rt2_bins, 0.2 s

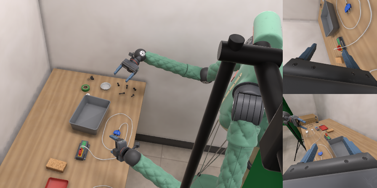R 818 -112 326, 28 91 -29, 96 -26 14, 85. L 683 338 232, 75 -48 -45, -26 41 -87, 85. Camera 278 1291 1675, 19 -68 -71, -94 -34 7

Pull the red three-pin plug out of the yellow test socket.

0 120 140 105 122 132 131 58 142 121 114 186 112 98 58
